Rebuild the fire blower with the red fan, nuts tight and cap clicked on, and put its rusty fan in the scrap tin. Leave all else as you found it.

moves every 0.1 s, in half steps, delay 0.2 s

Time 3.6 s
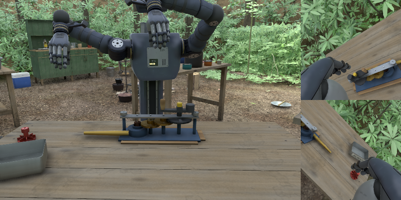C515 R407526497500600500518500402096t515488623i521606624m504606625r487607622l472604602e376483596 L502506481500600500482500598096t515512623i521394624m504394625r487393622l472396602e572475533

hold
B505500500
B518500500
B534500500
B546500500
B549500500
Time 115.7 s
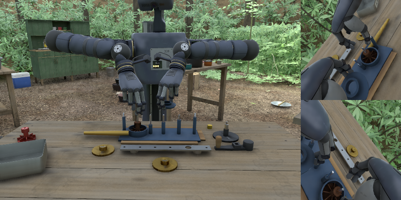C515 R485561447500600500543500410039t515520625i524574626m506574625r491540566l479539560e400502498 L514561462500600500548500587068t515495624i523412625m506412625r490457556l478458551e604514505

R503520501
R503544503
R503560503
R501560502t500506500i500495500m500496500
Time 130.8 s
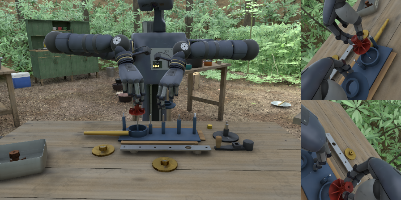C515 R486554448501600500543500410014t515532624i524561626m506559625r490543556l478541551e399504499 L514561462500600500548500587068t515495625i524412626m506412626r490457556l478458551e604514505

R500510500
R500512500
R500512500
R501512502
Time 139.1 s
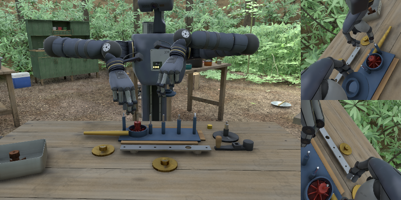C515 R474560437500600500543500410039t515520624i523574625m506574625r490540566l479539560e394509503 L514547462500600500548500588068t515495625i524412626m506412626r490457556l478458551e604506506

R429538443 L449504472
R444530455 L425530460
R460522468 L415546455
R481510484 L413552456
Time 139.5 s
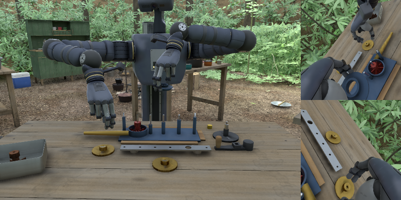C515 R459568424501600500543500410039t515520624i523574625m506574625r490540566l479539560e393512504 L507544458500600501549500587068t515495625i524412626m506412626r490457556l478458551e594505501

L421554459
L442558471
R501500502 L466558483
L486540492
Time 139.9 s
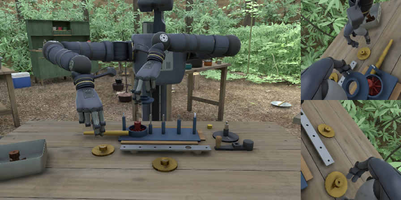C515 R455570421501600500543500410039t515520624i523574625m506574625r490540566l479539560e393513504 L489555449500600501549499587068t515495625i524412626m506412626r490457556l478458551e576511497

L497518497
hold
hold
L501500502
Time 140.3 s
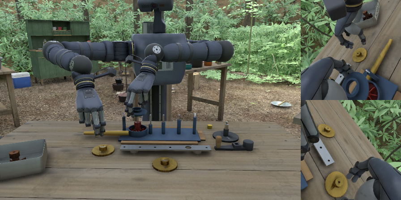C515 R455570421500600500543500410039t515520624i523574625m506574625r490540566l479539560e393513504 L486563447500600501548500587068t515495625i524412626m506412626r490457556l478458551e574514496

hold
hold
hold
L501510502497500499500
L501522502497500497500
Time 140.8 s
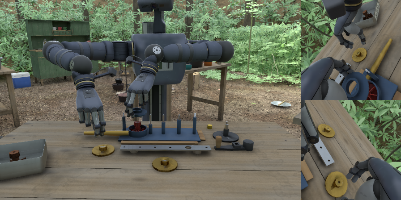C515 R455570421500600500543500410039t515520624i523574625m506574625r490540566l479539560e393513504 L486563447500600500548500587068t515495625i524412626m506412626r490457556l478458551e575514496

L501532502
L501536502
L501540502
L500540500
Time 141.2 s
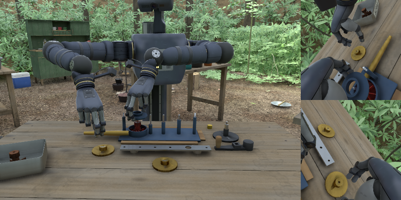C515 R455570421500600500543500410039t515520624i523574625m506574625r490540566l479539560e393513504 L486568447501600499548500587068t515495625i524412626m506412626r490457556l478458551e574517496

L500530500
L500522500
L501518502e496518500
L500516500t500493500i499504500m500503500e501524502
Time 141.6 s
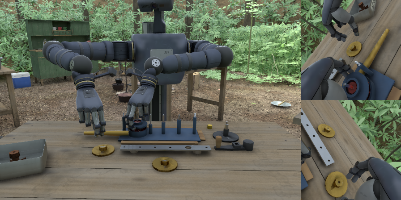C515 R455570421500600500543500410039t515520624i523574625m506574625r490540566l479539560e393513504 L486576447501600499548500587068t515495625i524412626m506412626r490457556l478458551e574521496

L500508500t500498500i500501500m500501500e498518501
Lt500501500i500499500m500499500
Lt500502500i500498500m500498500
Lt500503500i500497500m500496500
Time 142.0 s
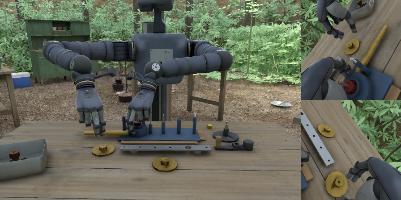C515 R455570421500600500543500410039t515520624i523574625m506574625r490540566l479539560e393513504 L486578447501600499548500587069t515495625i524411626m506412626r490457556l478458551e574524496

Lt500504500i500496500m500495500
Lt500507500i500493500m500492500r500502504l501502503
Lr500501503l500501503
Lr500502506l500502505
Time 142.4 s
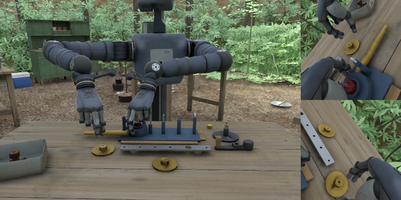C515 R455570421500600500543500410039t515520624i523574625m506574625r490540566l479539560e393513504 L486578447501600499548500587081t515501625i524405626m506405626r490457557l478459552e574524496

Li500499500r500501504l500501503
Lr500500504
Lr500500502l501500502
Lr500500502
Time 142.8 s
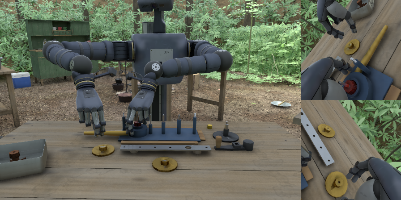C515 R455570421500600500543500410039t515520624i523574625m506574625r490540566l479539560e393513504 L486578447501600499548500587088t515504625i524402626m506402626r490459563l478460557e574524496

Lr500500502
Lr500500502l500500502
R500500500501502502500 L500498500r500501501
R502502499500506500500 L501484502r500501501
R507506495500512500500 L506466500500498500500
R509510495500522500500 L529454498500494500500
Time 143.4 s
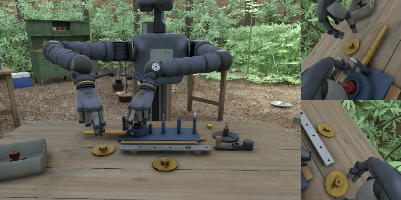C515 R455570421500600500541500409039t515520624i523574625m506574625r490540566l479539560e393513504 L486577447501600499548500587088t515504625i524402626m506402626r490460566l478461560e574524496

R512512491500530500500 L559452497500490500500
R514514491500534500500 L590468494500486500500
R515514490500534500500 L606484492500484500500
R511514489500532500500e523496476 L614496491502482499500
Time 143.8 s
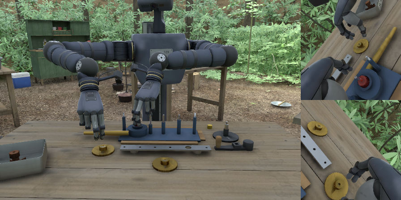C515 R457573419500600500522500403039t515520624i523574625m506574625r490540566l479539560e396513501 L497568447501600499542501591088t515504625i524402626m506402626r490460566l478461560e584518498

R509514490500530500500 L614498491502482499500
R508510493498524501500 L615498493502482499500
R507506495498516501500 L615498493500482500500
R504502499500508500500 L615498493500482500500
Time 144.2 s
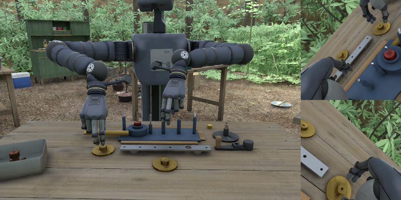C515 R459576417500600500501500400039t515520624i523574625m506574625r490540566l479539560e400513497 L522568445501600500530500595088t515504625i524402626m506402626r490460566l478461560e602518504

L613498494501482502500
L612498492503482501500
L614498491502482499500
L612498492500482500500
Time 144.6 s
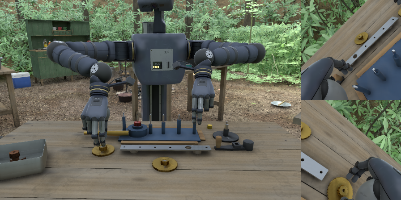C515 R460576417501600500497500400039t515520624i523574625m506574625r490540566l479539560e401513496 L546567444500600500517500599088t515504625i524402626m506402626r490460566l478461560e618518514

L604498493500482500500
R500500500 L581498495500486500500
L556498496500490500500
L529500498
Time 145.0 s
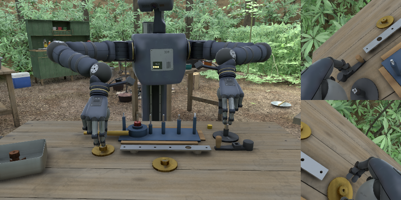C515 R460576417500600500498500400039t515520624i523574625m506574625r490540566l479539560e401513496 L568567443500600500504500600088t515504625i524402626m506402626r490460566l478461560e628518524

hold
hold
hold
hold
R499508503
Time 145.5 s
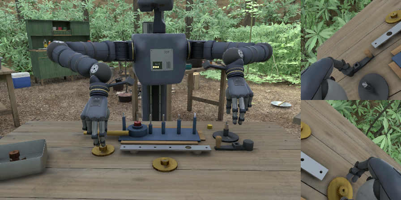C515 R460577417500600500498500400039t515520624i523574625m506574625r490540566l479539560e401513496 L572567443500600500502500600088t515504625i524402626m506402626r490460566l478461560e630518525

R499518503501500502500
R499524503
R501520502t500504500i500497500m500496500
R501516502t500512500i500489500m500488500
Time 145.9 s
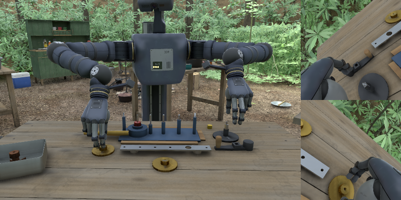C515 R460580418500600500498500400039t515520624i523574625m506574625r490540566l479539560e401515496 L572567443500600500502500600088t515504625i524402626m506402626r490460566l478461560e630518525

R501514502i500489500
Rt500511500i500489500m500488500
Rt500500499i500500499m500499500
Rt501506498i499498499m500498498r500500499l500500499
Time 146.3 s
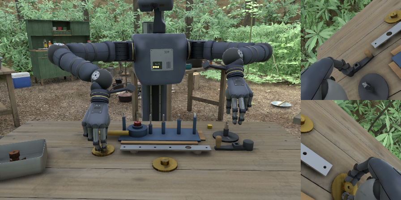C515 R460583418500600500498500400018t515530625i524563626m506563626r490540566l479539560e401516495 L572567443500600500502500600088t515504625i524402626m506402626r490460566l478461560e630518525

Rt502514495i499496498m499496497r500500497l501500497
Rt502516495i499493498m499494497
Rt502516495i499492498m500492497r500500497l501501497
Rr500500497
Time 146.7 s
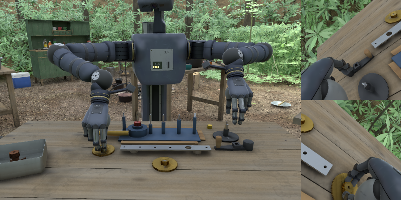C515 R460583418500600500498500400016t515532623i524563625m506562625r490540563l479539557e401516495 L572567443500600500502500600088t515504625i524402626m506402626r490460566l478461560e630518525

Ri499491497l500500498 Lt500501500i499499500m500506499
Rt501515495r500500497l500500498 Lt500504499i496496499m499528492
Lt500506499i493494499m499548471
Ri498492498r500501497l500501498 Lt500506498i493494498m500543456
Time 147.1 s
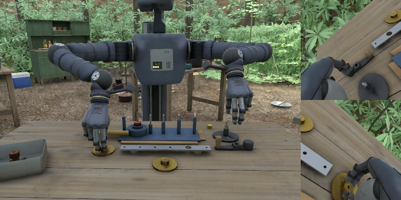C515 R460583418500600500498500400015t515532623i524563625m506562624r490540560l479540554e401516495 L572567443500600500502500600084t515506624i522400625m506413624r490460566l478461560e630518525

Lt500504499m501523462
Lm501506483
Rr500501499l500501498 Lm501502493
Lm500500496
